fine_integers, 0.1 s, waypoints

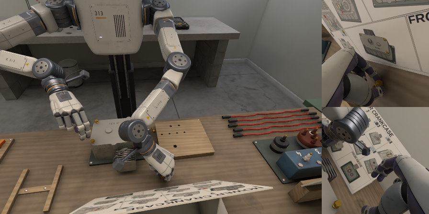R 586 -103 189, 39 9 -92, 75 54 37, 57, tips 15 10 124, 24 83 125, 7 83 126, -10 40 66, -22 39 60. L 678 155 15, -13 11 -99, -66 -75 0, 1, tips 15 -35 124, 16 -59 126, 6 -44 71, -10 -40 62, -21 -39 56. Base. Camera 991 80 604, -76 14 -63, 16 99 3
58593,-10284,18935,13150,24805,3814,5711,1525,1048,12401,2392,8266,12544,665,8252,12559,-1020,4006,6587,-2163,3925,6000,67820,15452,1545,-28731,10780,2466,123,1516,-3526,12402,1596,-5945,12554,643,-4353,7064,-956,-4021,6193,-2068,-3932,5641,0,0,0

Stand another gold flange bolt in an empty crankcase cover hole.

58627,-10365,18851,13155,24847,3706,5666,1531,1029,12389,2396,8282,12545,656,8312,12481,-1030,4080,6499,-2071,3923,5835,67798,15392,1403,-28752,10806,2492,0,1616,-4326,12202,1749,-5076,12279,643,-4353,6764,-961,-4028,6036,-2026,-4009,5494,-1,-21,1
